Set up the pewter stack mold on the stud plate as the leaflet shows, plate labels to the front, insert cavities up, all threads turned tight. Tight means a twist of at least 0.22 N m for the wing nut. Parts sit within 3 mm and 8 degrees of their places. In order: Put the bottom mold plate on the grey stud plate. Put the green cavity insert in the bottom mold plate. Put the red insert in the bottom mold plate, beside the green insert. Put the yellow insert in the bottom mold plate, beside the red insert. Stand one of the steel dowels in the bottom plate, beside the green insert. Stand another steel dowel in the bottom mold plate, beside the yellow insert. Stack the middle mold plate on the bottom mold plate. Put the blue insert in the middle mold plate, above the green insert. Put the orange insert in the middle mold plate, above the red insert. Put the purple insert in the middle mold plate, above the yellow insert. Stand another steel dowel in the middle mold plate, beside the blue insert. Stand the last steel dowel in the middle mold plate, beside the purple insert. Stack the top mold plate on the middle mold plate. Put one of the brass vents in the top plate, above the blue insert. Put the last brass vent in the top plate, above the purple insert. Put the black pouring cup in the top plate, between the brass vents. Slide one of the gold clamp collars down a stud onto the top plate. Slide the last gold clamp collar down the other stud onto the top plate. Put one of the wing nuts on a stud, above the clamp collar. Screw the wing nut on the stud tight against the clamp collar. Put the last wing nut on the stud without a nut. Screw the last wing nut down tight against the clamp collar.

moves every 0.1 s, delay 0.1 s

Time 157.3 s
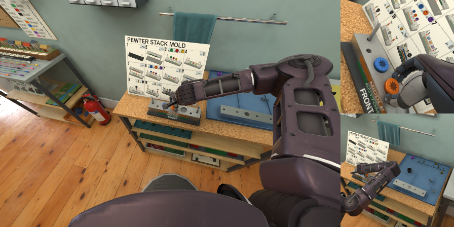C556 R502613334500600500474500597034t513516605i520563606m505563605r492536547l482535543e572547303

Rr500499505l500499503
Rr500499504l500499504
Rr500499504l500499503
Rr500500502
Rt500501500r500500501
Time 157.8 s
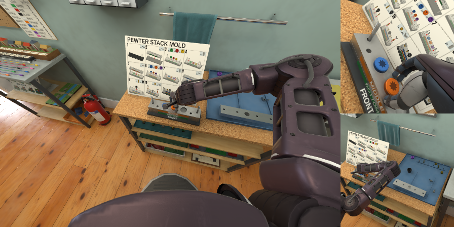C556 R502613334500600500474500597038t513514605i520565606m505564605r492534554l482533548e572547303

hold
R500498499l500500501
R500491499
R499483499
R499475500
R499471500
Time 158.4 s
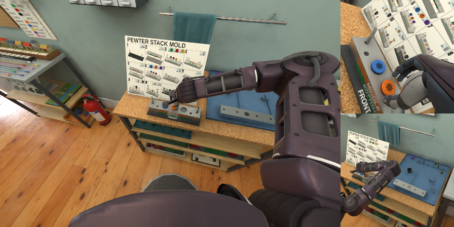C556 R502609334500600500474500597037t513515605i520565606m505564605r492534555l482532550e573545302

R499472499
R499479499
R499489499
hold
R499499499
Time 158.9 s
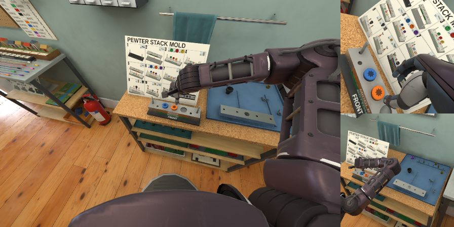C556 R502599334500600500474500597037t513515605i520565606m505564605r492534555l482532550e574538300

hold
hold
B499497503
B498488511
R500500499500500501500 B497478522
B496467532
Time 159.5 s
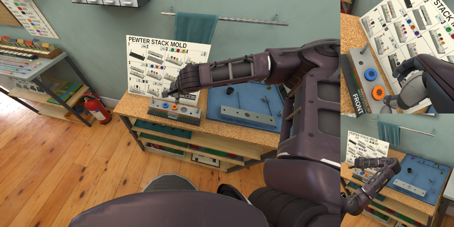C556 R503599334501600500474500597037t513515605i520565606m505564605r492534555l482532550e575538300

B494458541
B494451548
B494446553
B493442557
B493439559
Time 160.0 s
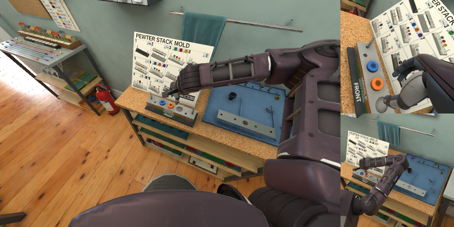C556 R502599334500600500474500597037t513515605i520565606m505564605r492534555l482532550e573538299

B493439560
B494442557
B494445554
B494451548
B494459540
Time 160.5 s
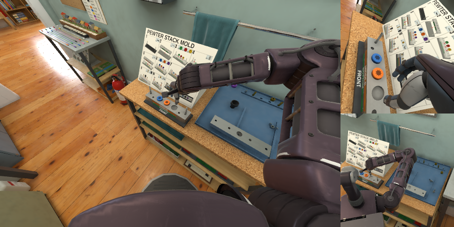C556 R502599334499600500474500597037t513515605i520565606m505564605r492534555l482532550e572538299

B495467532
B497477523
B498487513
hold
hold
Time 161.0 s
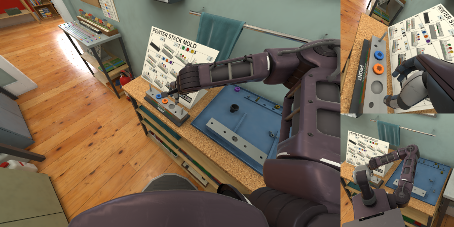C556 R501599334499600500474500597037t513515605i520565606m505564605r492534555l482532550e573538300

R499499499
hold
hold
hold
hold
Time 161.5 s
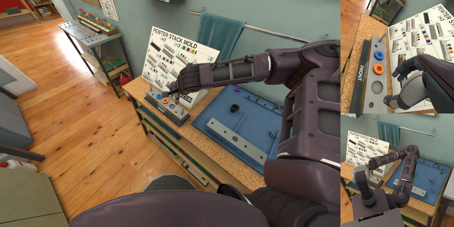C556 R502599334499600500474500597037t513515605i520565606m505564605r492534555l482532550e574538300

R508497497t499499500m500501500
R520495495500500499500
R535494492501499498500
R546495491501499498500
R552499493501499498500e542503463
